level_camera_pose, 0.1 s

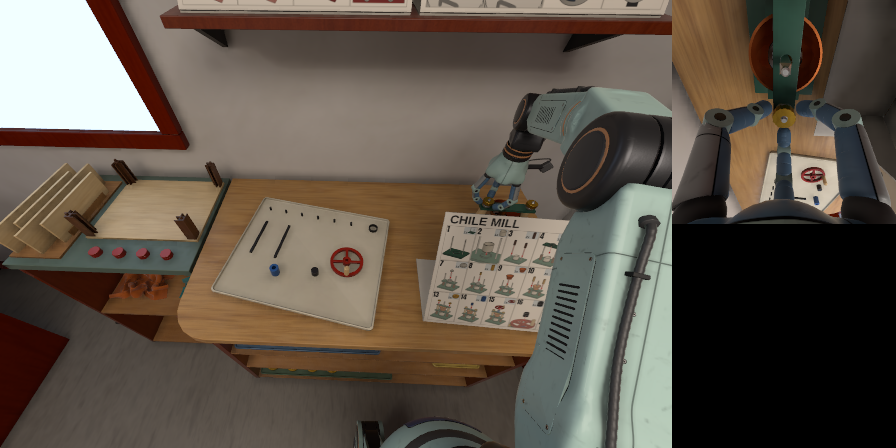R 429 531 522, 3 100 0, -53 2 -84, 33, tips 0 -24 147, 21 12 146, -21 12 147. Base. Camera 701, 0 77 63, 100 0 0
R607633381503600500447502416033t500500500i500500500m500500500 B500500500

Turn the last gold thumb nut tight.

R607633381503600500446502416027t500505500i496498500m504498500
